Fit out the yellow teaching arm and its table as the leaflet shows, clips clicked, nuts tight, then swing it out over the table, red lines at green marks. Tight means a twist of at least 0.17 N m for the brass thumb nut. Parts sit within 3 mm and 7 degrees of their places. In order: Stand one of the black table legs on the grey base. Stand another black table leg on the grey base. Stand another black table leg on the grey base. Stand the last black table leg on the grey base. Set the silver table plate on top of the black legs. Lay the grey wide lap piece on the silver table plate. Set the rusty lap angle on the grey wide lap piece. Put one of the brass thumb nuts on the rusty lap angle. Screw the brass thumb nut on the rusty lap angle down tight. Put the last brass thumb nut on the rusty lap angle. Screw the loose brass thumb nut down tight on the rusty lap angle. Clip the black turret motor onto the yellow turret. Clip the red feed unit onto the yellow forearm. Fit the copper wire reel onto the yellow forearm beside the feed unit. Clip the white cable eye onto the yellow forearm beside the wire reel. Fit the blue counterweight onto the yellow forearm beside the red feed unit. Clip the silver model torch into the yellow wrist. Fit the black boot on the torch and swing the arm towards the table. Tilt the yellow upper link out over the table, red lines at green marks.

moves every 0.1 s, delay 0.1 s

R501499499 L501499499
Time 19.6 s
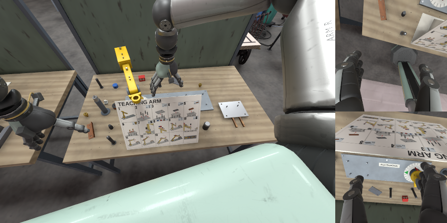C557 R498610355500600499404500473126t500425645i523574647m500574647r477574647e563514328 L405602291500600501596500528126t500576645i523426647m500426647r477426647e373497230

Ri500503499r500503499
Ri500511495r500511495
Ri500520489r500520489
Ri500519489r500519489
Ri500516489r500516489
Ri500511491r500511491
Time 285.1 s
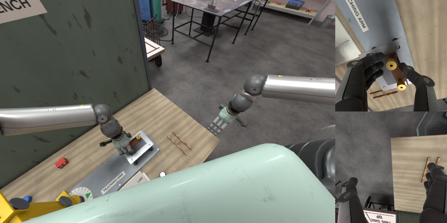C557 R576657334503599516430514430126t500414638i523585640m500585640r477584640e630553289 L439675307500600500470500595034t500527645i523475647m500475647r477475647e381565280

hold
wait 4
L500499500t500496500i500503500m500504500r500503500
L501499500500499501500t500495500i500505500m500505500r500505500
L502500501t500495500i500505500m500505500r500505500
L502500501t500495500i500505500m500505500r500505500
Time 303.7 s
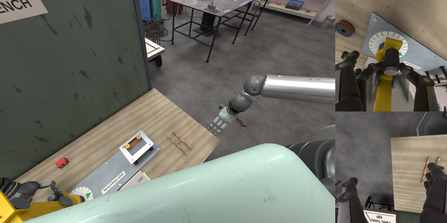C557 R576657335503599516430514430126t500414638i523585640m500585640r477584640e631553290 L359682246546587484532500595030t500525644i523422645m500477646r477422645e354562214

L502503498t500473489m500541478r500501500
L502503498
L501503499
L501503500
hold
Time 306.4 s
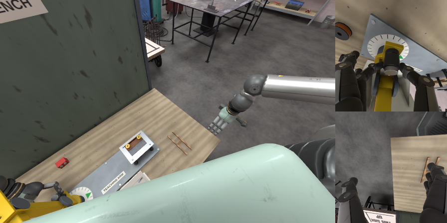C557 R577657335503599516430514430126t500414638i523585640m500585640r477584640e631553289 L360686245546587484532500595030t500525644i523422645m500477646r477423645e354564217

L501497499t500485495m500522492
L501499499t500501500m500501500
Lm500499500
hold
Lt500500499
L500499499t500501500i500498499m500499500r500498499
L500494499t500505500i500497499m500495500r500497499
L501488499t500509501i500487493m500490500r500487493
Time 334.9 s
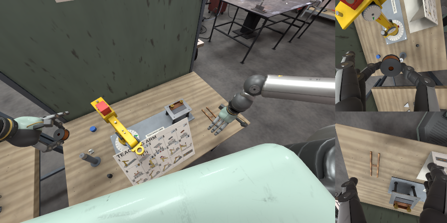C557 R576657335503599516430514430126t500414638i523585640m500585640r477584640e631553290 L394612297512594531517529406034t500527644i523415642m500475646r477418644e353555211

Re500500502 L515492509499507502500e499488523
L517490510499507502500e501486526
L518490510499507503500e502484528
L518490511499507503500e503484529
L519489511499508503500e505481529
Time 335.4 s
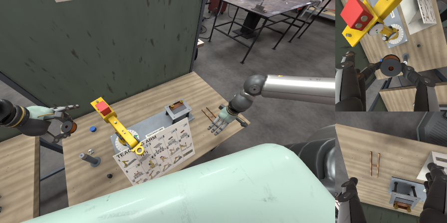C557 R576657335503599516430514430126t500414638i523585640m500585640r477584640e631553289 L402607303511595528504528404034t500527644i523415642m500475646r477418644e353547224

L531486516497511504500e511471545
L544481521494515507500e523455564
L553481520490516508500e538442571
L556485516487515507500e550438564
L550494509488512506500e552449551
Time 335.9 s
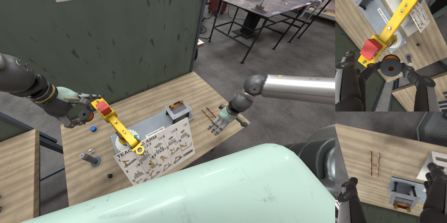C557 R577657335503599516430514430126t500414638i523585640m500585640r477584640e631553290 L422599312506598516479517404034t500527644i523415642m500475646r477418644e364527252

L541503503490510505500e549463540
L525510498494506502500e533480524
L511513497498503500500e518489511
L502510497e507496504
L499504498500500499500
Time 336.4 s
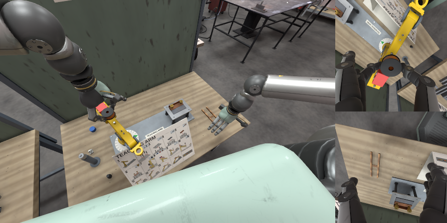C557 R576657334503599516429513430126t500414638i523585640m500585640r477584640e630553289 L439602314499600500464500407034t500527644i523415642m500475646r477418644e384508269

hold
L501499499
hold
hold
hold
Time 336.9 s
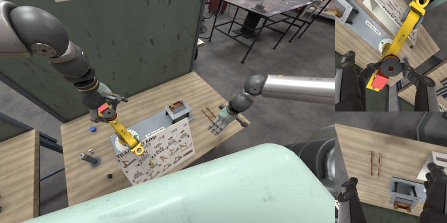C557 R576657334503599516430514430126t500414638i523585640m500585640r477584640e630553289 L440603314500600500464500407034t500527644i523415642m500475646r477418644e385508269

hold
hold
hold
L498500498
hold
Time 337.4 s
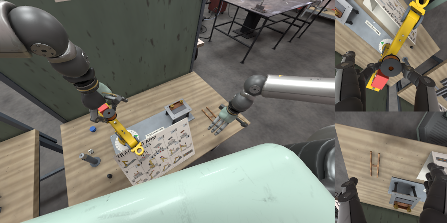C557 R576657334503599516430514430126t500414638i523585640m500585640r477584640e630553289 L440603314500600500464500407034t500527644i523415642m500475646r477418644e385508269

L498499497
hold
hold
L499500499
L500505498501500500500
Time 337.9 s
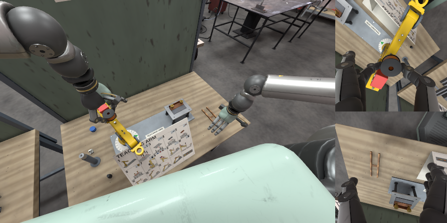C557 R576657334503599516430514430126t500414638i523585640m500585640r477584640e630553289 L439603314500600500464500407034t500527644i523415642m500475646r477418644e384508269

L501511497
L500515497501500500500
L499516498
L499515498
L500511498
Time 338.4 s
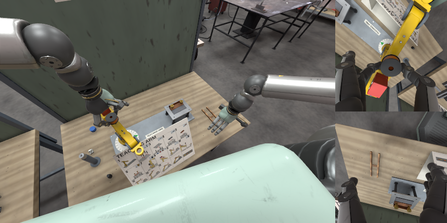C557 R576657334503599516430514430126t500414638i523585640m500585640r477584640e630553289 L440610314500600501464501407034t500527644i523415642m500475646r477418644e384512271

L500507498
L499504498
L498504498
L498504499
L499503499
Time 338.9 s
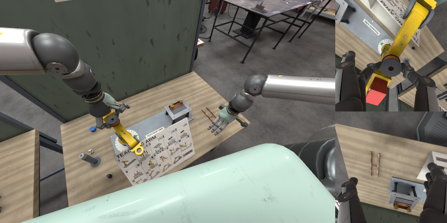C557 R576657334503599516430514430126t500414638i523585640m500585640r477584640e630553289 L439614314500600501464501407034t500527644i523415642m500475646r477418644e383514272

L499503498
L499502498
hold
hold
hold
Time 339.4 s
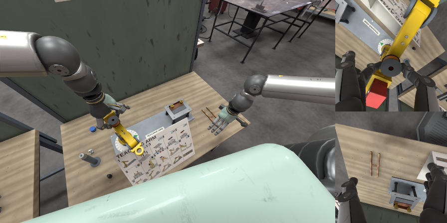C557 R576657334503599516430514430126t500414638i523585640m500585640r477584640e630553289 L439615314500600501464501407034t500527644i523415642m500475646r477418644e383515273

hold
L500504498
L500508498
L499510498e502503504
L499509498
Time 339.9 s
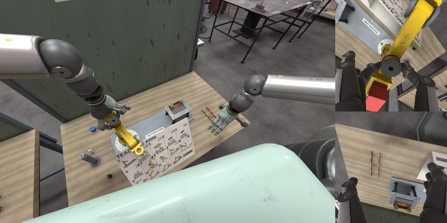C557 R576657334503599516430514430126t500414638i523585640m500585640r477584640e631553289 L440617314500600501464501407034t500527644i523415642m500475646r477418644e384516274

L500509498
hold
hold
L499505498
L499502498
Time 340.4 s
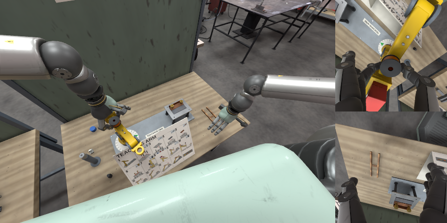C557 R576657335503599516430514430126t500414638i523585640m500585640r477584640e630553290 L439618315500600503464502407033t500526644i523415642m500475646r477418644e384516274

L499499499
L499497499
L499496499
L500495499
L500495499
Lm500542477r500501500
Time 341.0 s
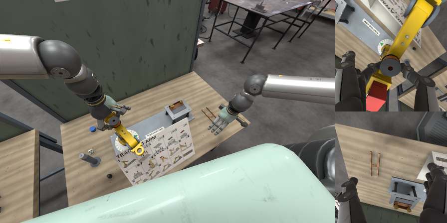C557 R576657334503599516430514430126t500414638i523585640m500585640r477584640e630553289 L440617314500600502464502407033t500526644i523415642m500475647r477418644e384516273

hold
Lr500502501
Lr500503501
hold
Lt500479493m500533485r500501500
L500498498t500493498m500512496r500499500
L500499498t500500499m500499500r500498499
L500500498t500500499
Lt500500499
Lm500500499
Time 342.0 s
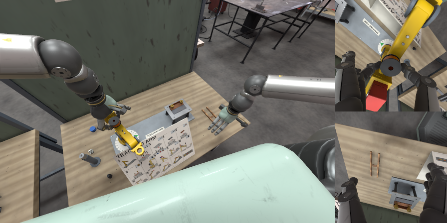C557 R576657334503599516430514430126t500414638i523585640m500585640r477584640e631553289 L440617314500600502464501407039t500529644i523415642m500473647r477421644e384516274

L499499498t500502500m500498500
L499495498t500506501i500494496m500493500r500492496
L499490498t500512501i500490493m500489500r500488493
L499483498t500510501i500490493m500491500r500486492
L499477498t500505501i500490492m500496500r500488492
L499476499i500492493r500490492
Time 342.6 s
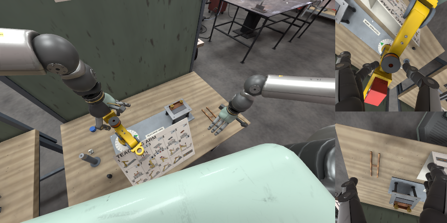C557 R576657334503599516430514430126t500414638i523585640m500585640r477584640e630553289 L440613314500600501464501407057t500538645i523407637m500463647r477409638e384514272

L499480499i500494495r500492494e502488493
L499488498i500496497
hold
Lr500499499
hold
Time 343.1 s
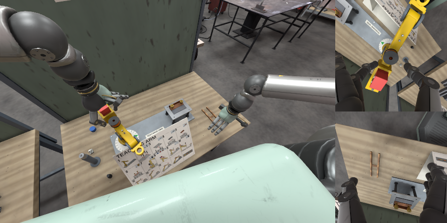C557 R576657334503599516430514430126t500414638i523585640m500585640r477584640e630553289 L440604314500600501464501407059t500539645i523397629m500462647r477398629e384509269

L498498498t500498500m500502500
L492487494501499498500t500495500m500505500
L483478489503497496500t500491500m500509500e480495471
L467483485507493492500t500489500m500511500e464504451
L454493483509491488500t500488500m500511500e450522435
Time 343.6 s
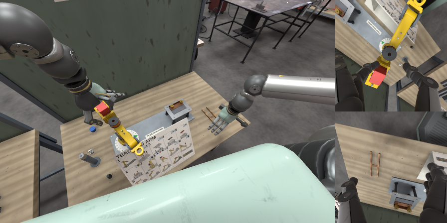C557 R576657334503599516430513430126t500414638i523585640m500585640r477584640e630553288 L436599312503600503466504406051t500535645i523398629m500467647r477397629e379508262

L447508489509488487500t500497499m500504499e452539436
L445522499507485487500t500489497i500502501m500516495r500503503e464546447
L450532508503484489500t500497500i500500499m500502500r500500501e477541465
L456538514500484492500t500497500i500499499m500502500e486533482
L460543516498483495500t500488497i500502502m500516495r500502501e492527496
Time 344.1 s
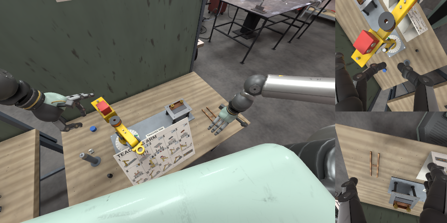C557 R577656335503599516430514430126t500414638i523585640m500585640r477584640e631553290 L410606311523595520492522403023t500523644i523400631m500482645r477398630e358527233

L463544516496482498500t500499500i500499500m500499501r500499499e496526509
L465546515494482500500r500497497
L467549513493483501500r500497497
L471550512493483503500r500496496
L473553510491483505500
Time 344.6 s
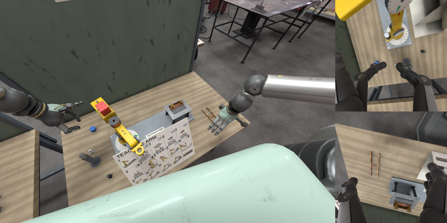C557 R576657334503599516430514430126t500414638i523585640m500585640r477584640e631553289 L389631319521596518525513404022t500521644i523398629m500481646r477400632e356539237

L476553507490484507500r500496496
L478554503490485509500
L481556498490486511500
L483557492490486513500e518535536
L486554486490488513500e518539527
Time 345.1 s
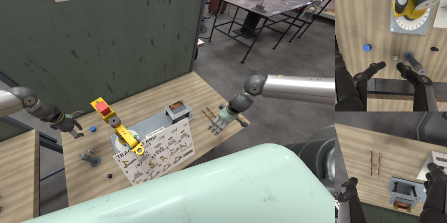C557 R576657334503599516430514430126t500414638i523585640m500585640r477584640e631553289 L375662322504600503552500415024t500522644i523397629m500480646r477401632e362550257

L489552480491490512500e518541523
L493545478493492510500e515536514
L497536479496494507500e510531505
L498528483498497504500e507525501
L499521488499499502500
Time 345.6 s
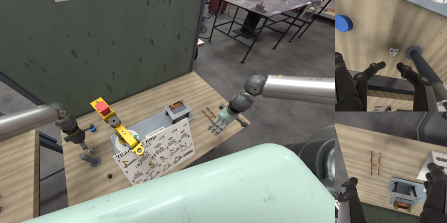C557 R576657334503599516430514430126t500414638i523585640m500585640r477584640e631553289 L368689312486598487567500426024t500522644i523397629m500480646r477401632e370570265

L500512494
L500504498
hold
hold
hold
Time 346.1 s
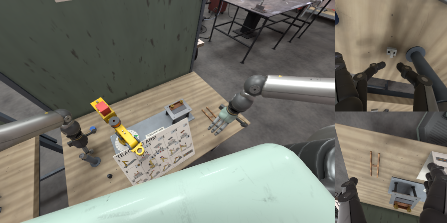C557 R576657334503599516430514430126t500414638i523585640m500585640r477584640e631553289 L368695309484598486568500426024t500522644i523397629m500480646r477401632e371575265

hold
hold
L501499499
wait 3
L500499499
hold
hold
L500506500501503500500
L500513500501505500500
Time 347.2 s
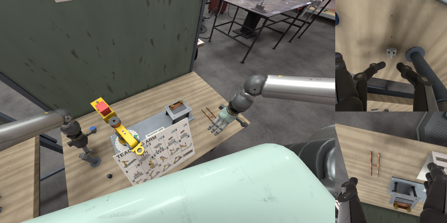C557 R576657334503599516430514430126t500414638i523585640m500585640r477584640e631553289 L368695309484598486567500426024t500522644i523397629m500480646r477401632e371575265

L500516499500504500500
L500517499t500499500m500501500r500497497
L500516499t500501500
L500513499t500494498i500501501m500511496r500498498
L500507499t500500501i500500499m500501500r500496497
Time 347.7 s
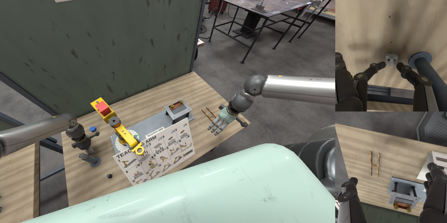C557 R576657334503599516430514430126t500414638i523585640m500585640r477584640e631553289 L368704310484598487564500423023t500521644i523397629m500481646r477401633e374580267

Lt500499500m500501500
Lt500490497i500502501m500514495r500498498
Lt500500501i500498498m500499501r500498498
Lt500498501m500499502
Lt500499502m500498503
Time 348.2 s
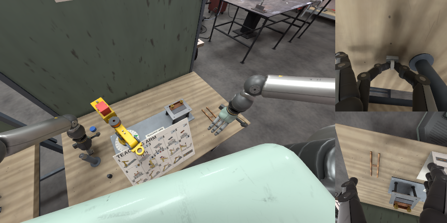C557 R576657334503599516430514430126t500414638i523585640m500585640r477584640e631553289 L368705310484598487564500423010t500516644i523402633m500489645r477398630e375582267

Lt500497501m500502501
Lt500495500m500504500
Lt500495500m500505500
Lt500495500m500505500
Lt500495500m500505500
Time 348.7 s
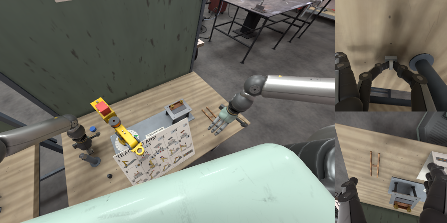C557 R576657334503599516430514430126t500414638i523585640m500585640r477584640e631553289 L368705310484598487564500423004t500512645i523401632m500491647r477397629e375582267

Lt500494497i500497497m500510496r500501501
Lt500483491i500499499m500525485r500506505
Lt500474484i500503502m500537473
Lt500474484i500505504m500536473r500506505
L500499499i500505504r500506505
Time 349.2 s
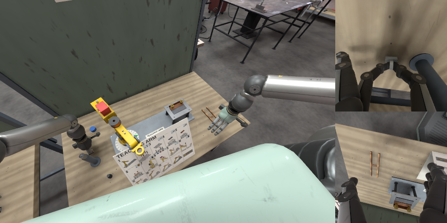C557 R576657334503599516430514430126t500414638i523585640m500585640r477584640e631553289 L368705310484598487564500423000t500510644i523405636m500494645r477402633e375582267

L500495499t500474484i500503502m500536473r500506505
L500490499t500475485i500502501r500507505
L499483499
L500479499i500503502
L500479500i500505503r500503502
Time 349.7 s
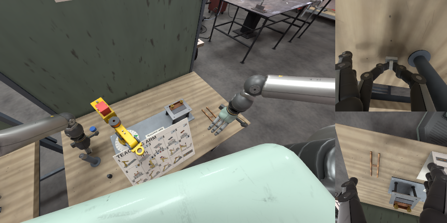C557 R576657334503599516430514430126t500414638i523585640m500585640r477584640e631553289 L368700310483598487564501423000t500509643i523411639m500494645r477411640e373579266

L500482499e495488499
L500489499e498491501
Li500503501m500537473
hold
Li500503501
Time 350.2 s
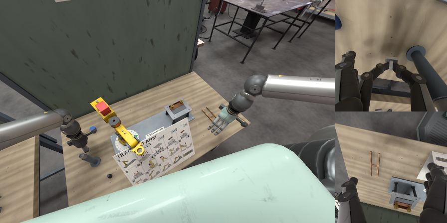C557 R576657334503599516430514430126t500414638i523585640m500585640r477584640e631553289 L368694310483598487564501423000t500509643i523417643m500494645r477413642e370574265

L500499499t500476486i500504502
hold
L498492502501502499500
L494479508501505499500
L491464514503511498500
L490452520506518497500
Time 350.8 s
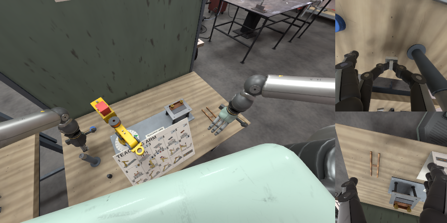C557 R576657334503599516430514430126t500414638i523585640m500585640r477584640e631553289 L367690311484598488561501421000t500509644i523421645m500494645r477414642e369571264

L490445521507522496500e485466485
L494443520507524496500e487466483
Re498499503 L499442519508526497500e487470478
L504441516509528497500e488472475
L508444513509530498500
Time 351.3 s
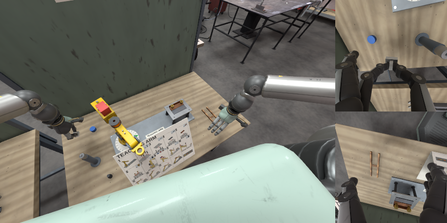C557 R576657334503599516430514430126t500414638i523585640m500585640r477584640e631553289 L364661323489599508523510403000t500509644i523421645m500494645r477414642e361554254

L511446511509530500500
L515448508508531501500
L518452505508531502500
L520456502508531503500
L522458500507531504500e498486485
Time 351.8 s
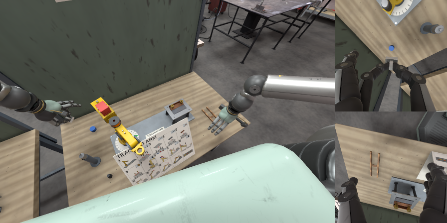C557 R576657334503599516430514430126t500414638i523585640m500585640r477584640e631553289 L371632330499596527466526409000t500509643i523421645m500494645r477414642e356544240

L525460499507531505500
L528462497507531505500
L529466495506530506500
L531468493505530507500
L533470492505531507500
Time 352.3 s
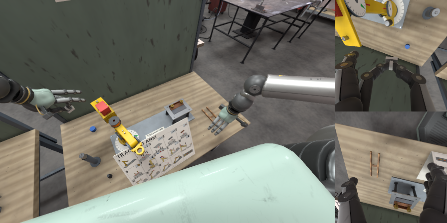C557 R576657334503599516430514430126t500414638i523585640m500585640r477584640e631553289 L385610329509592538420529448000t500509643i523421645m500494645r477414642e355538232

L536471490505531508500e503486501
L538475488503530508500
L541477486502531508500
L545481484501531509500
L548485482500530510500
